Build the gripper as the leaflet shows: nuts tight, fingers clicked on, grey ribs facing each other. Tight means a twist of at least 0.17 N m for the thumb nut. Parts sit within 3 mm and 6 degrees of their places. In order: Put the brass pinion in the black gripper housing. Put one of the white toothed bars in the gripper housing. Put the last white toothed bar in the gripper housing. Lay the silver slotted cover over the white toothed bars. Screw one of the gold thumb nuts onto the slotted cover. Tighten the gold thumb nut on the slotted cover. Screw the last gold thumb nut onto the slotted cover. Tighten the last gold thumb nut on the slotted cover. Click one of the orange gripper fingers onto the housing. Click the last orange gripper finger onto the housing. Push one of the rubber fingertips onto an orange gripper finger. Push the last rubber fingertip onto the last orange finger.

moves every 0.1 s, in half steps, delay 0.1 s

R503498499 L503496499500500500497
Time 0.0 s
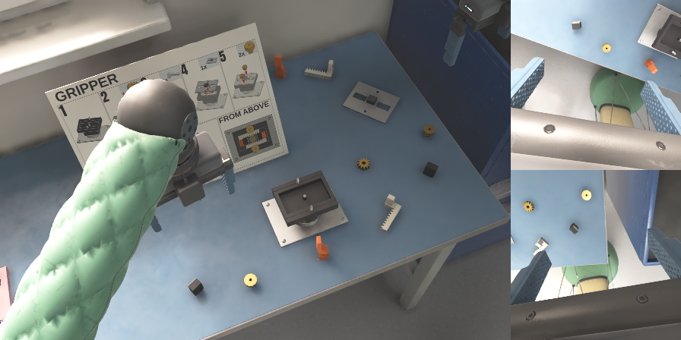C559 R585676412500600500588500547110e710638408 L464670336500600500588500547110e425636217

L511504505
L526516516500498500478
L549534536500496500500
L577554558500494500479e503486589
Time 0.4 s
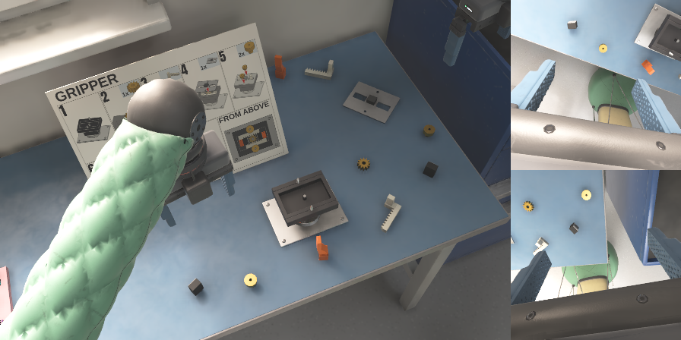C559 R585676412500600500588500547110e710638408 L469674340500600500587500549088e424635223

L596570573500492500500e507484613
L606576580502492501478e512486627
L604578579502492501500e517494634
L606578580502492501496e523500641
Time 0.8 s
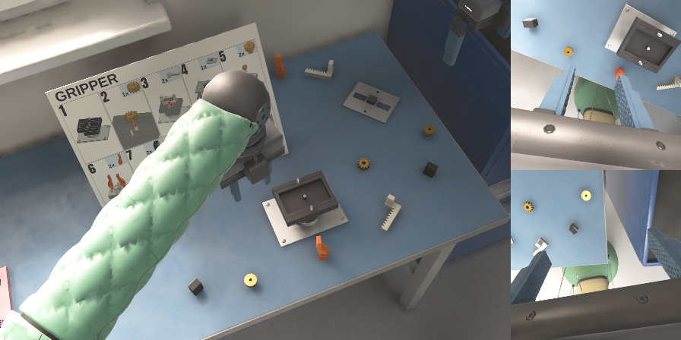C559 R585676413500600500588500547110e710638408 L487689354500600500585500553045e426632240

L603576578503492499500e528510639
L605578577501492498500e536514642
L606580580501492498500e545516645
L604578581503492499500
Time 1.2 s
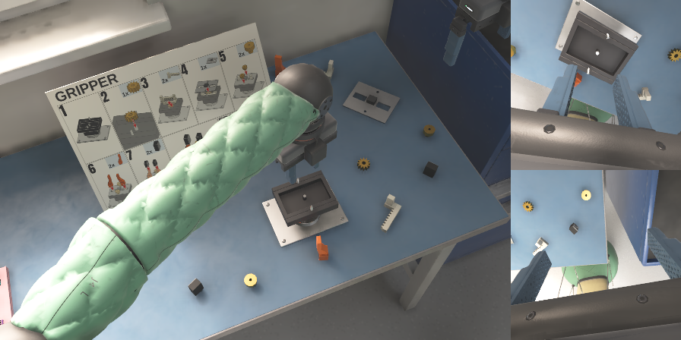C559 R585676412500600500588500547110e710638408 L511708373500600499581501559042e434633275

L605578582503490499500
L603576578502490501500e565538636
L594576572502492501500e566538623
L581574562503494499500e560544603
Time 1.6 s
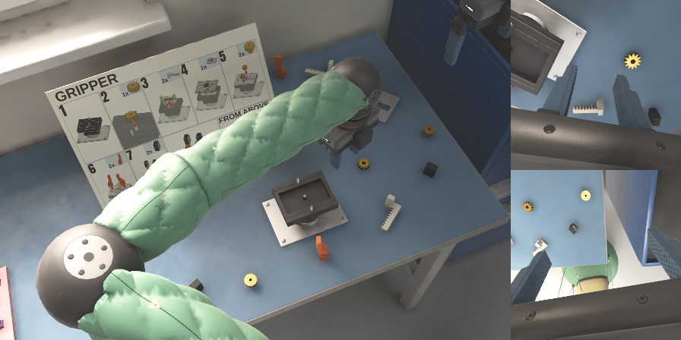C559 R585676413500600500588500547110e710638408 L530723388499600499577501564042e444637296

L555562543e545544574
L527540519503498499500
L506518505
hold
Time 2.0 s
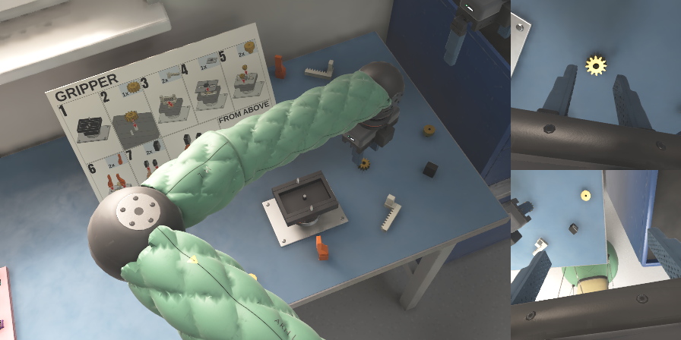C559 R585676413500600500588500547110e710638408 L540735396500600500576500566042e453644311

hold
hold
hold
L501498498
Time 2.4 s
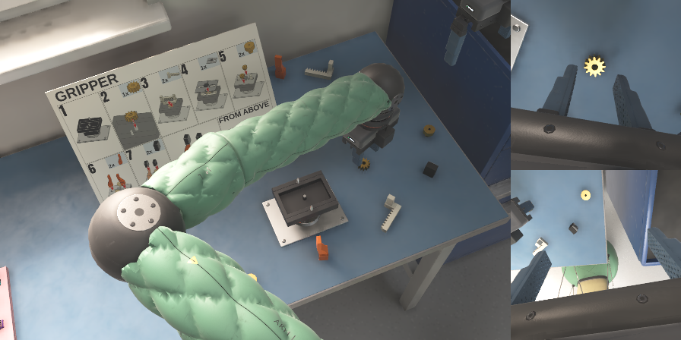C559 R585676413500600500588500547110e710638408 L541735396500600500576500565042e453644312

hold
L500494496
hold
hold
hold
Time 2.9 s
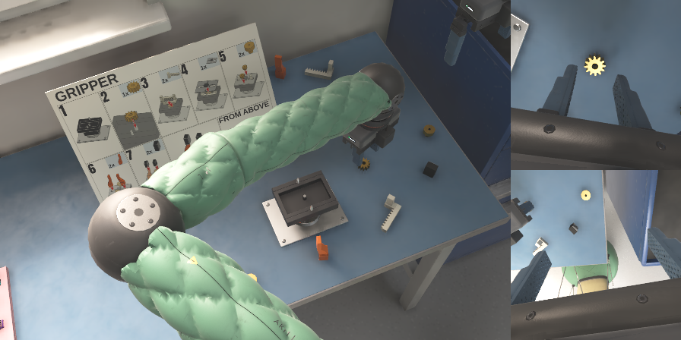C559 R585676412500600500588500547110e710638408 L541735396500600500576500565042e453644311

L499514497
L499530497500498500500
L499536497
L499534497
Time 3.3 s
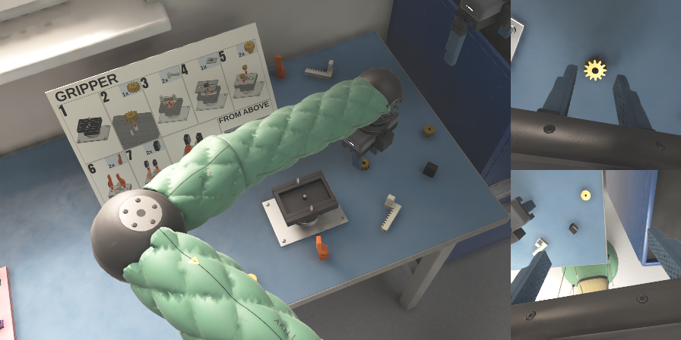C559 R585676413500600500588500547110e710638408 L541740396500600500575500566042e453647312

L499524497e508516512
L499514497e505514509
Le502512505
L499500497500500500479
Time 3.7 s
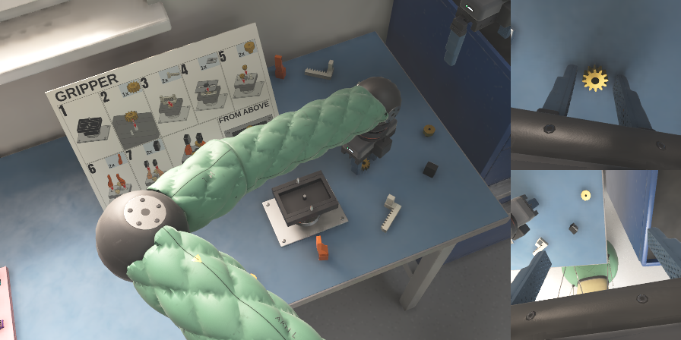C559 R585676413500600500588500547110e710638408 L541744396500600500575500566042e453649313

hold
hold
hold
hold
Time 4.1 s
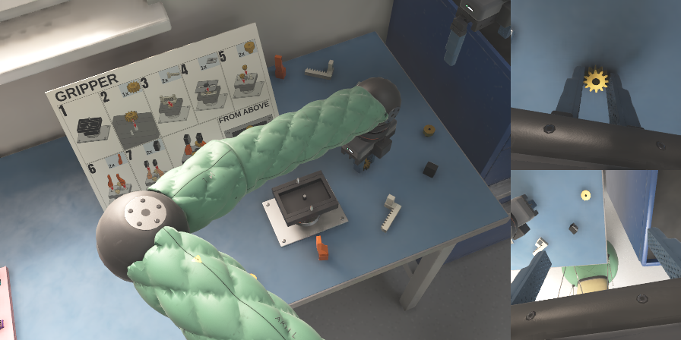C559 R585676413500600500588500547110e710638408 L541744396500600500575500566026e453649313

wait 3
L499484497
L498468495
L488442488
L474424475500502500500e480466467
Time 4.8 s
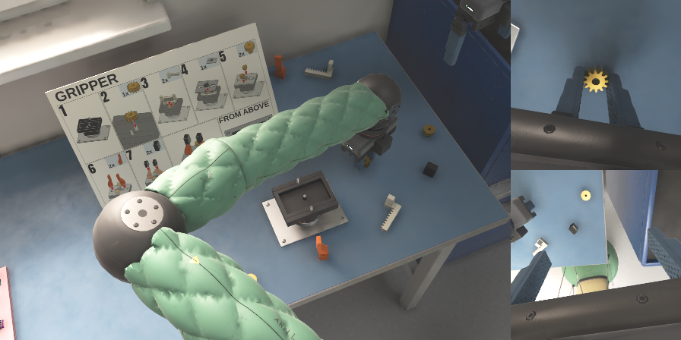C559 R585676413500600500588500547110e710638408 L540740395500600500575500566026e453648312

L448412456500506500500e462460438
L427410440500508500500e452464418
L413426427498508499500e443478403
L412450424498508499500e446492402
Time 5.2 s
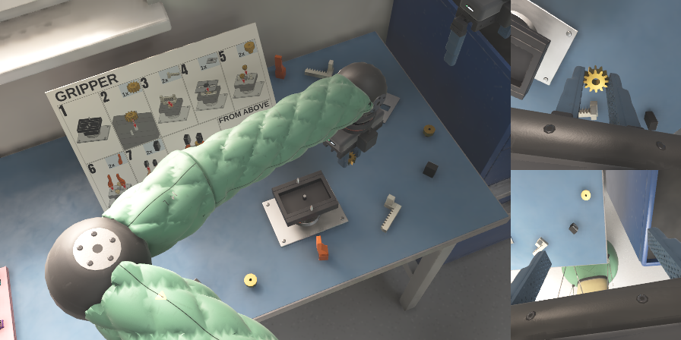C559 R585676412500600500588500547110e710638408 L526721384500600501578500562026e442637293

L411478426498508499500e450506404
L417502431499508502500e455516411
L439518450
L462520467500502500500
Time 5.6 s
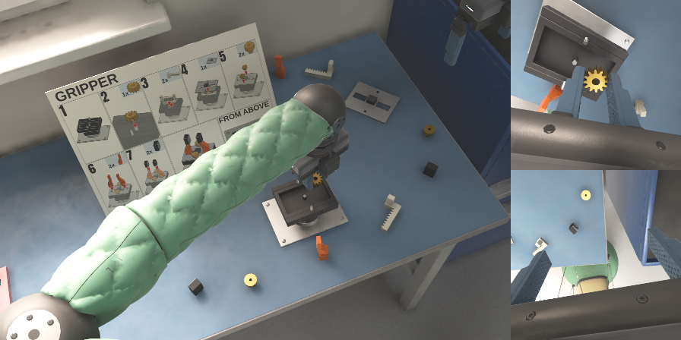C559 R585676412500600500588500547110e710638408 L510720371500600501581500558026e434638277

L483514483498502499500
hold
L501498498
hold
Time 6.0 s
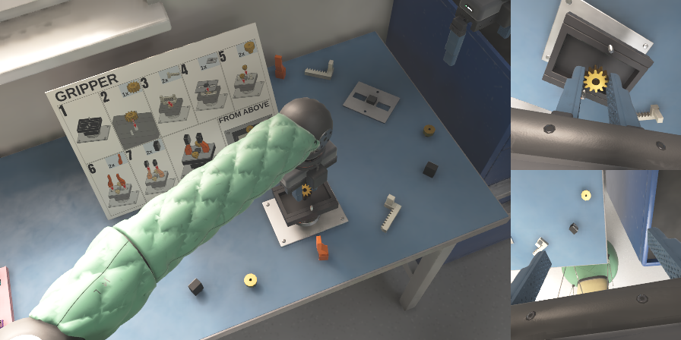C559 R585676413500600500588500547110e710638408 L507722368500600500582500558026e431640271

L501498498
L501504498
L501512498
L501512498
L501510498
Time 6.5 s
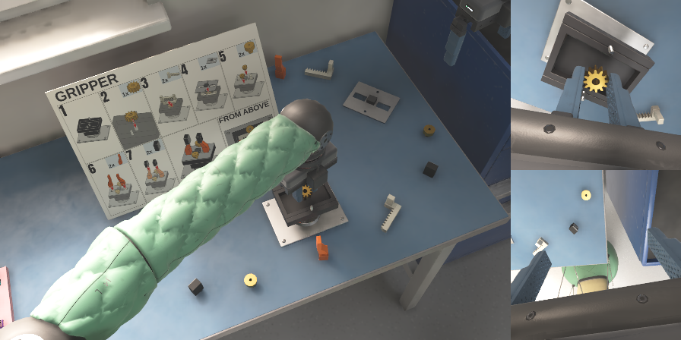C559 R585676412500600500588500547110e710638408 L507724368500600500582500558026e431641271

L499508497502500501500
L500508496
hold
L501500498
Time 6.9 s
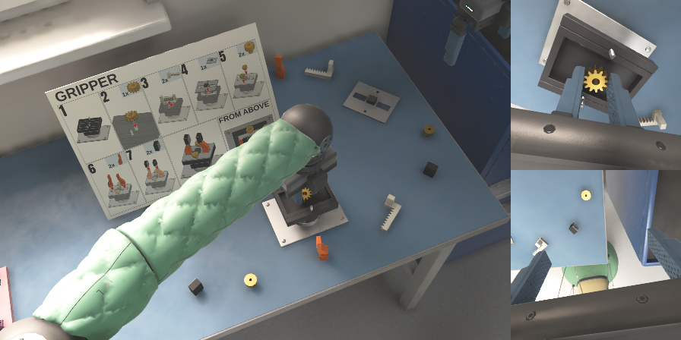C559 R585676412500600500588500547110e710638408 L507726368500600501582500558026e431642271

hold
hold
L501502498
L501506498
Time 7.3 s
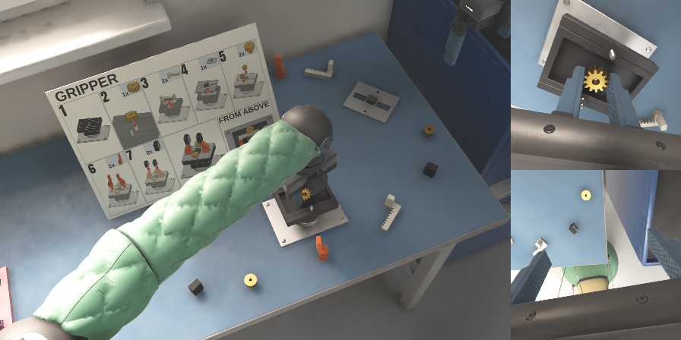C559 R585676412500600500588500547110e710638408 L507727368500600500582500558026e431643272

L501506498
L501504498
hold
L501498498500500500510
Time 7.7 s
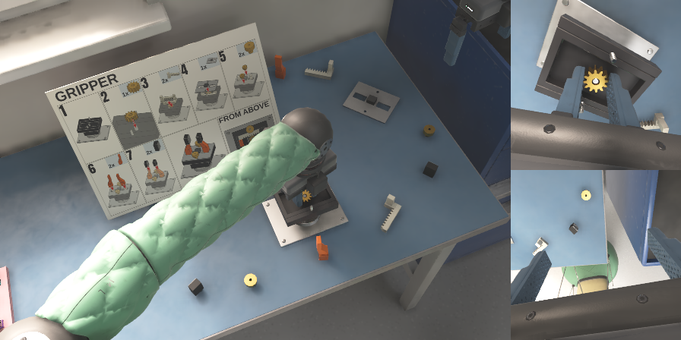C559 R585676412500600500588500547110e710638408 L507728368500600500582500558026e431643272

hold
hold
hold
hold
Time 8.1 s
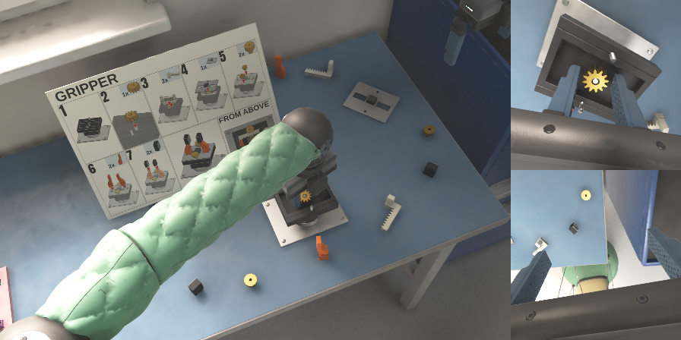C559 R585676412500600500588500547110e710638408 L507728368500600500582500558036e431643272

hold
L501486498
L503474497e506486507
L516456499500496500500
L536444499500492500492
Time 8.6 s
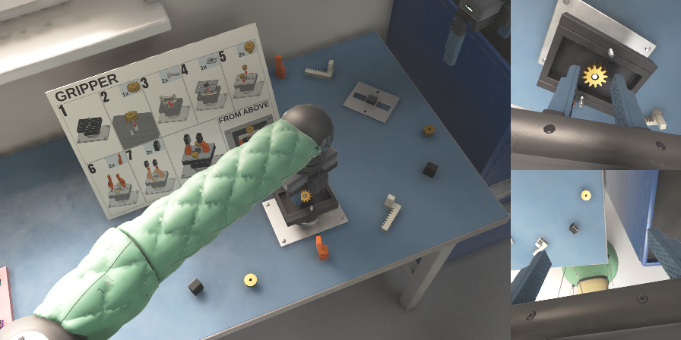C559 R585676412500600500588500547110e710638408 L507725368500600500582500558036e431642272

L567450502500484500500
L595468504500478500489e532478568
L610496505500476500500e542484586
L615518505500474500500e548496595
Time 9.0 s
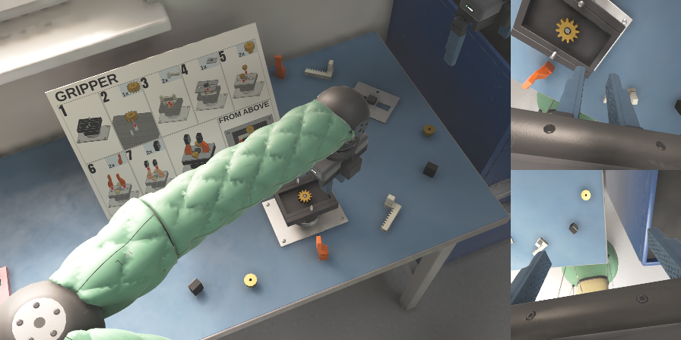C559 R585676412500600500588500547110e710638408 L523717369500600500574500568025e435636279

L615540505501474498500e551512599
L604550504501478498500e549522593
L579544501501484498500e541524574
L551530499501488498500e526520548
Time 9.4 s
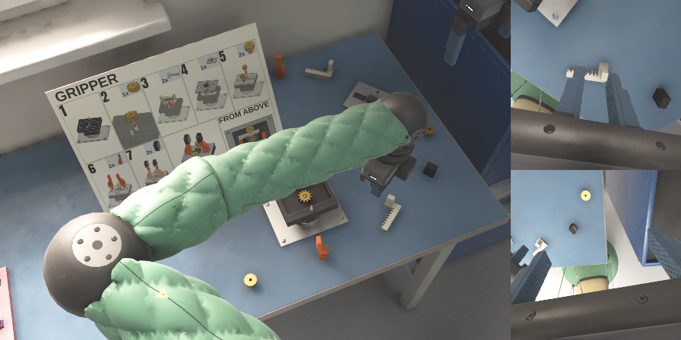C559 R585676413500600500588500547110e710638408 L546726371500600500561500580025e446635299

L521512498
L506502496
L499496497500500500500
hold
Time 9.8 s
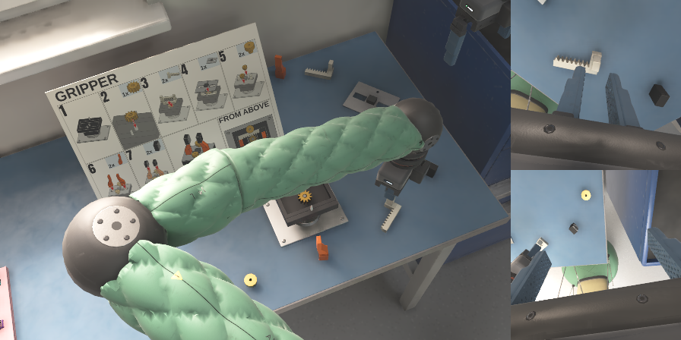C559 R585676412500600500588500547110e710638408 L551729371500600500557500582025e450637305

L500500500
L501518498
L499538497
L499546497
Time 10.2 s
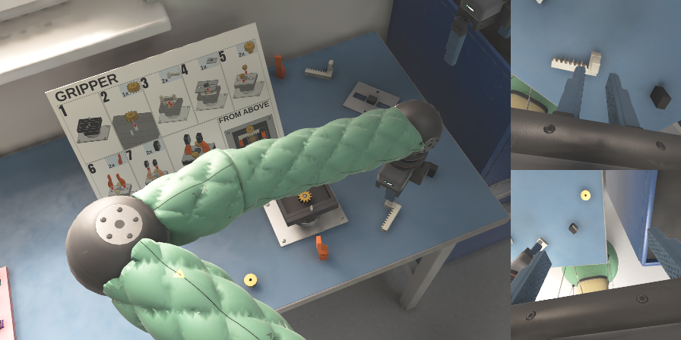C559 R585676413500600500588500547110e710638408 L551733371500600500558500582025e450640306

L499542497
L501530498
L501518498
L499506497
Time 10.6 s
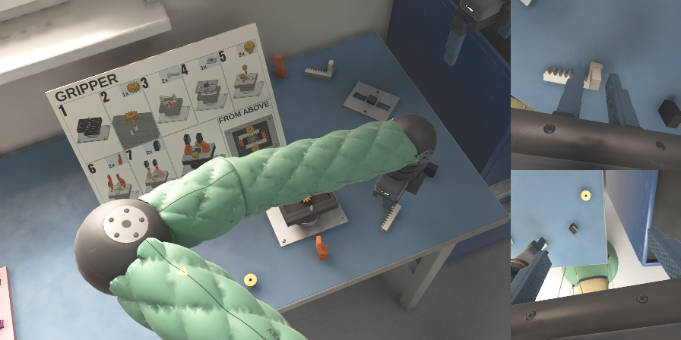C559 R585676413500600500588500547110e710638408 L551740371500600500558500582025e450644307

L499500497500500500475
hold
hold
hold
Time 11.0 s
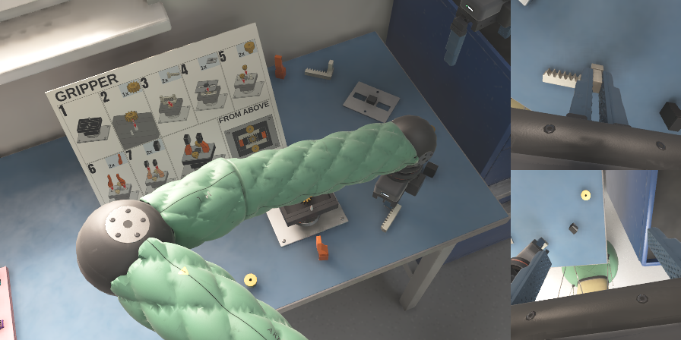C559 R585676412500600500588500547110e710638408 L551741371500600500557500582009e450644308

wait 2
L499484497e502494501
L499468497e503484499
L495444497500502500500e500476491
L486422498500508500500e489466475
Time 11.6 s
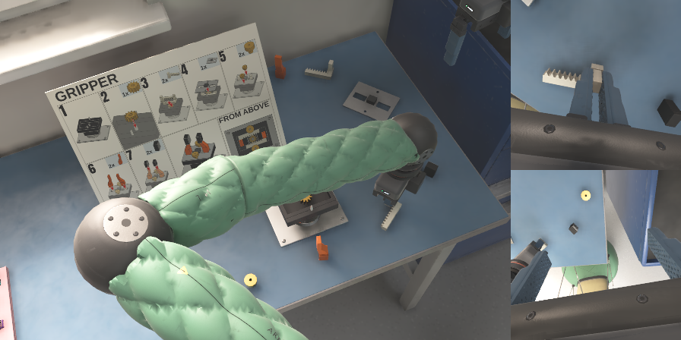C559 R585676413500600500588500547110e710638408 L551738371500600500558500582009e450642307

L456410500500522500500
L422410497500536500500
L391426498500550500500
L373450498500558500500e447508409
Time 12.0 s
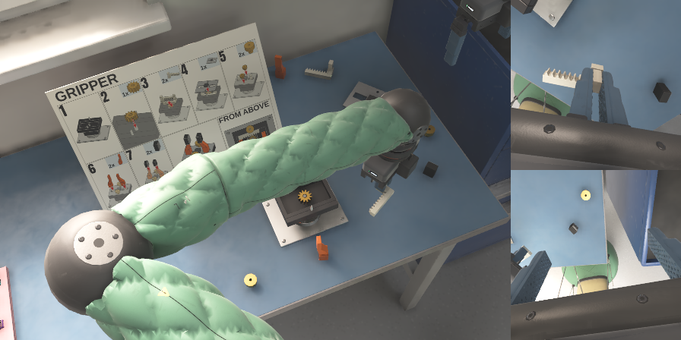C559 R585676413500600500588500547110e710638408 L542721371500600500569500572009e445634296

L382482498500556500500e458520425
L406506498500548500500e471524449
L445522501499528502500e483528479
L474522499499512502500e493522497
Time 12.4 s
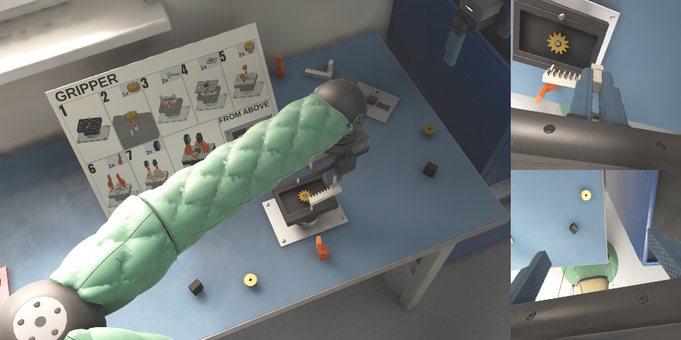C559 R585676412500600500588500547110e710638407 L516716371501600500593499538009e434638278

L495514497
L499502497502502501500
hold
hold
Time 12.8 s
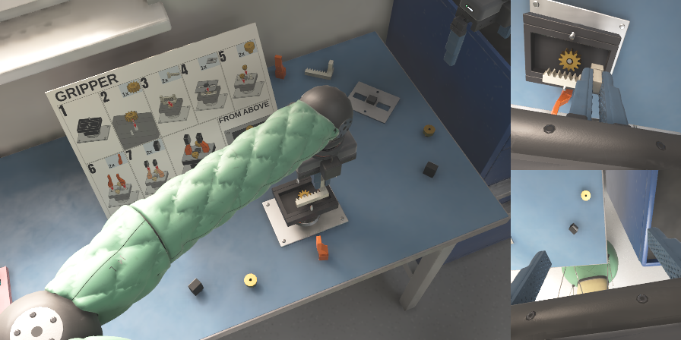C559 R585676413500600500588500547110e710638408 L515719371500600500594500535009e434639277

L501504498500498500500
L501510498
L501510498
L502508496
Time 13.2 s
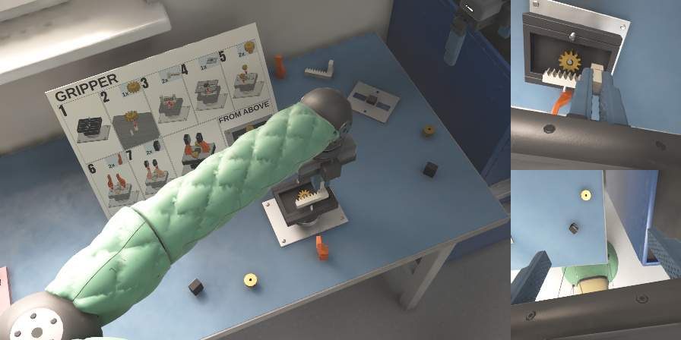C559 R585676412500600500588500547110e710638408 L515721371500600500594500535009e434639278

L502508496
L501508498
L501506498
hold
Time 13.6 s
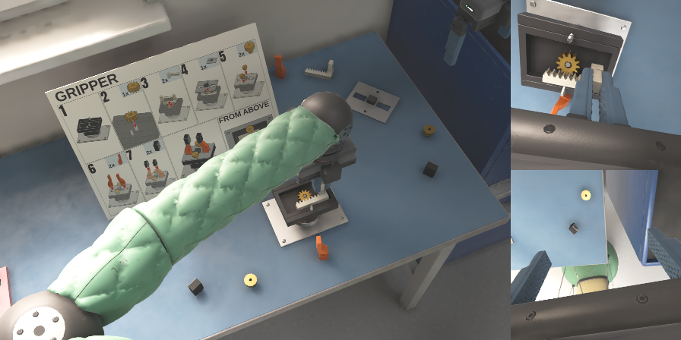C559 R585676412500600500588500547110e710638408 L515723371500600500594500535009e434641278

hold
hold
L499502497
L499506497
L499506497
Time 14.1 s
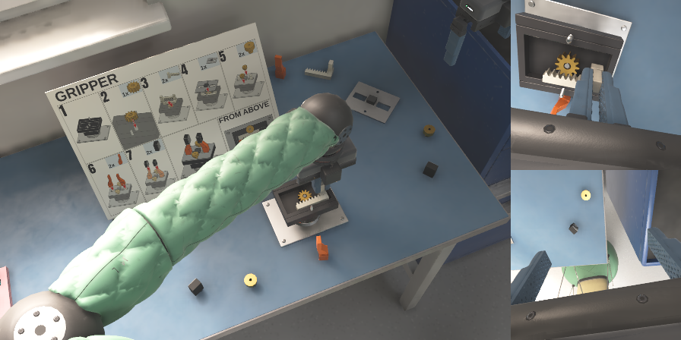C559 R585676412500600500588500547110e710638408 L515724371500600500594500535009e434641278

L501502498
hold
L501498498500500500513
hold
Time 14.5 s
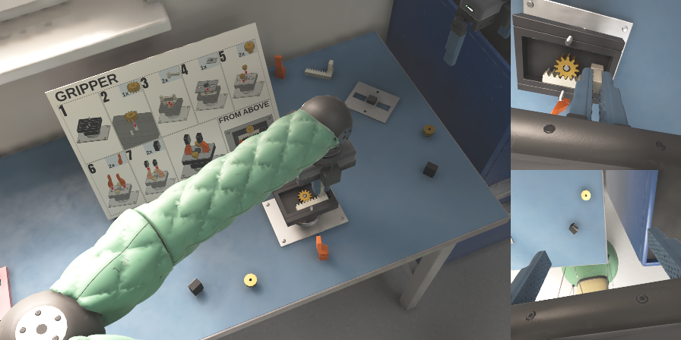C559 R585676412500600500588500547110e710638408 L515725371500600500594500535009e434642279

hold
hold
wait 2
L499484497
L499466502
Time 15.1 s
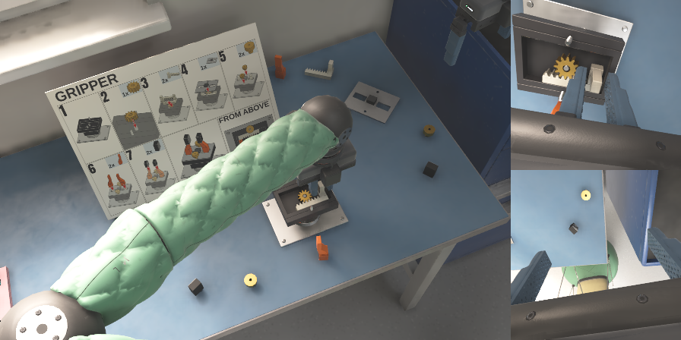C559 R585676412500600500588500547110e710638408 L515725371500600500594500535022e434642279

L503450517500504500500
L507446538500508500500e518480533
L510462573500516500500e530490560
L515482606500522500503e543502588
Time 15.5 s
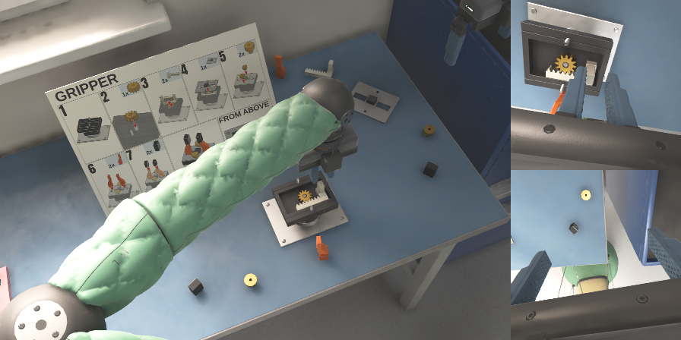C559 R585676412500600500588500547110e710638408 L516715377500600500595500531022e437637284

L518496627500526500500e556512608
L517496634502528501500e560516607
L520498633502530501500e567524608
L517496629502528501500e569528603
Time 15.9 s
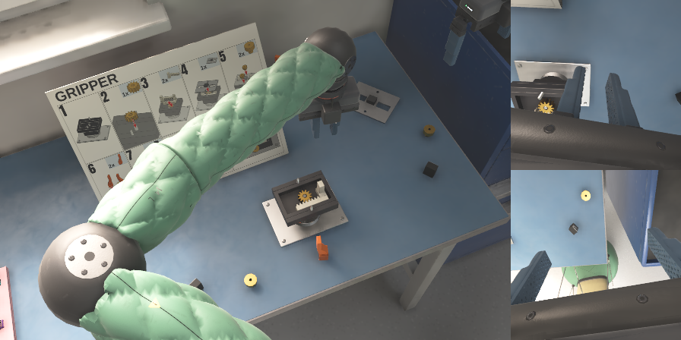C559 R585677413500600500588500547110e710638408 L519714401500600499599500515025e446638300

L518498632502528501500e576528602
L516498631503528499500e584530603
L518506632503528499500e592538602
L517520634502530501500e603550605
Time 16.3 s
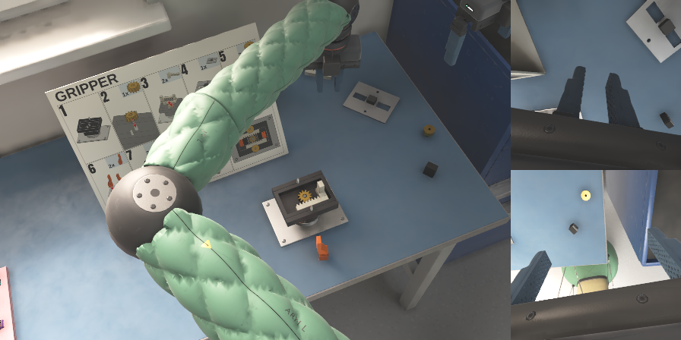C559 R585676413500600500588500547110e710638408 L523714429500600499600499494025e461642319

L516544627504528502500e608562601
L516564618504526502500e613572594
L510560588504520502500
L505540555504512502500
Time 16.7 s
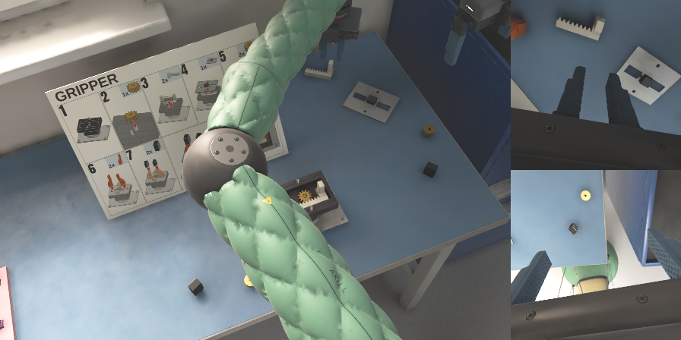C559 R585676413500600500588500547110e710638408 L527725459501600499596499472025e486654342

L501516522
L498504504502502501500
hold
hold
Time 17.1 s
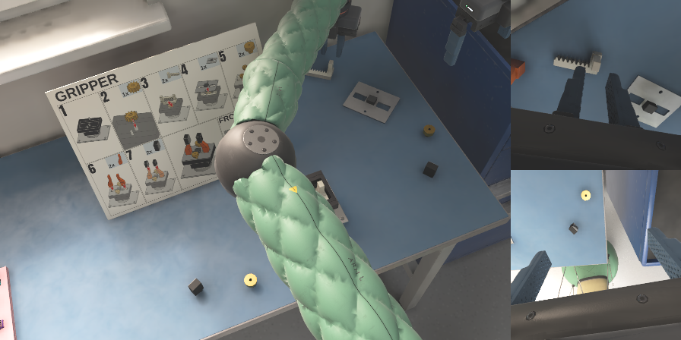C559 R585676412500600500588500547110e710637408 L528728464500600500595500468025e489657344

L501520498
L501540498500502500500
L500548496
L497540497e520536514
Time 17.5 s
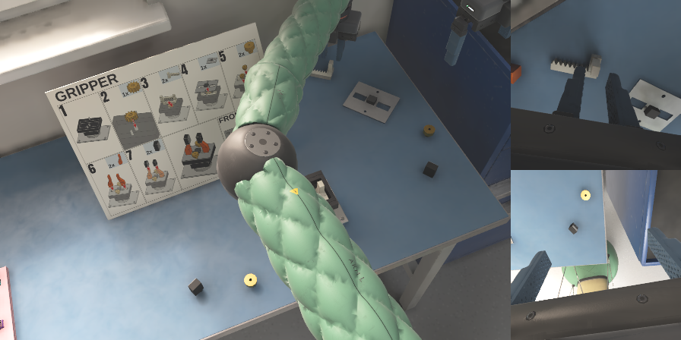C559 R585676413500600500588500547110e710638408 L528734465500600500594500467025e489661344

L497530497e521526512
L499516497e521524512
L499504497
L499500497502500501475
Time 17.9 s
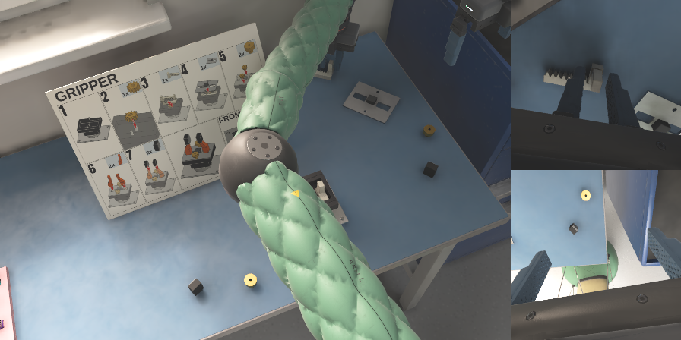C559 R585676413500600500588500547110e710638408 L528740464500600500594500467025e489663344

hold
hold
hold
hold
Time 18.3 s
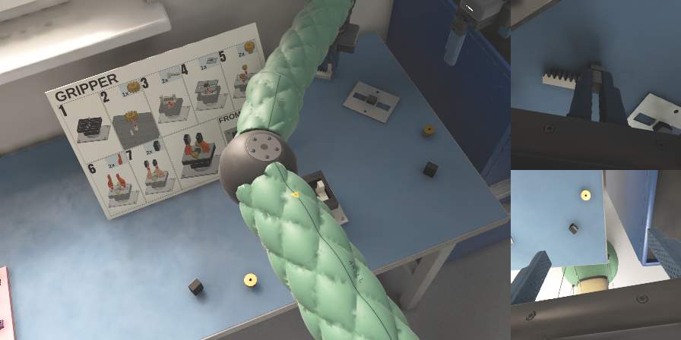C559 R585676413500600500588500547110e710638408 L528741464500600501594501467009e489663344

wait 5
L495486478500512500500
L489472457500528500500
L477452426501552498500
L470438398498570499500e418472440
